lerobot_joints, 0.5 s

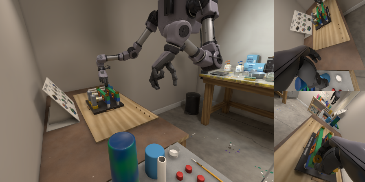R joints 24 27 62 61 -90 -93, 485 -398 141, 2 0 -100, 17 99 0, 21, tips 15 29 124, 22 66 125, 5 64 124, -11 40 61, -27 37 55. L joints 9 20 119 31 -103 -49, 449 342 298, 4 37 -93, -52 80 30, 65, tips 15 -7 125, 24 -86 125, 5 -87 125, -11 -40 66, -27 -37 60. Torso joints 796. Base. Camera 845 755 466, -49 -81 -32, -85 53 -5
{"right_j1.pos": 23.8, "right_j2.pos": 26.6, "right_j3.pos": 62.2, "right_j4.pos": 61.2, "right_j5.pos": -89.6, "right_j6.pos": -93.4, "right_grip.pos": 22, "right_thumb_x.pos": 14.5, "right_thumb_y.pos": 28.9, "right_thumb_z.pos": 124.0, "right_index_x.pos": 22.2, "right_index_y.pos": 66.0, "right_index_z.pos": 125.5, "right_middle_x.pos": 5.0, "right_middle_y.pos": 63.8, "right_middle_z.pos": 124.5, "right_ring_x.pos": -11.4, "right_ring_y.pos": 40.2, "right_ring_z.pos": 60.7, "right_little_x.pos": -27.1, "right_little_y.pos": 37.3, "right_little_z.pos": 54.8, "left_j1.pos": 8.6, "left_j2.pos": 20.3, "left_j3.pos": 118.6, "left_j4.pos": 31.2, "left_j5.pos": -102.8, "left_j6.pos": -49.1, "left_grip.pos": 67, "left_thumb_x.pos": 15.2, "left_thumb_y.pos": -7.1, "left_thumb_z.pos": 124.6, "left_index_x.pos": 24.1, "left_index_y.pos": -86.5, "left_index_z.pos": 125.3, "left_middle_x.pos": 5.0, "left_middle_y.pos": -87.3, "left_middle_z.pos": 125.1, "left_ring_x.pos": -11.3, "left_ring_y.pos": -40.3, "left_ring_z.pos": 66.0, "left_little_x.pos": -27.0, "left_little_y.pos": -37.5, "left_little_z.pos": 59.5, "t1.pos": 796.1, "forward.pos": 0.0, "left.pos": 0.0, "turn_left.pos": 0.0}

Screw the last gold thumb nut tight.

{"right_j1.pos": 1.4, "right_j2.pos": 26.2, "right_j3.pos": 89.9, "right_j4.pos": 41.5, "right_j5.pos": -55.9, "right_j6.pos": -24.9, "right_grip.pos": 6, "right_thumb_x.pos": 17.6, "right_thumb_y.pos": 47.1, "right_thumb_z.pos": 118.2, "right_index_x.pos": 21.2, "right_index_y.pos": 54.9, "right_index_z.pos": 122.3, "right_middle_x.pos": 5.0, "right_middle_y.pos": 57.8, "right_middle_z.pos": 122.2, "right_ring_x.pos": -11.5, "right_ring_y.pos": 41.4, "right_ring_z.pos": 56.9, "right_little_x.pos": -27.1, "right_little_y.pos": 38.6, "right_little_z.pos": 51.7, "left_j1.pos": 8.6, "left_j2.pos": 20.2, "left_j3.pos": 118.6, "left_j4.pos": 31.0, "left_j5.pos": -102.8, "left_j6.pos": -49.1, "left_grip.pos": 67, "left_thumb_x.pos": 15.3, "left_thumb_y.pos": -7.1, "left_thumb_z.pos": 124.5, "left_index_x.pos": 24.5, "left_index_y.pos": -86.3, "left_index_z.pos": 125.6, "left_middle_x.pos": 5.0, "left_middle_y.pos": -87.8, "left_middle_z.pos": 125.2, "left_ring_x.pos": -11.3, "left_ring_y.pos": -40.3, "left_ring_z.pos": 65.3, "left_little_x.pos": -27.1, "left_little_y.pos": -37.2, "left_little_z.pos": 59.8, "t1.pos": 796.1, "forward.pos": 0.0, "left.pos": 0.1, "turn_left.pos": 0.0}
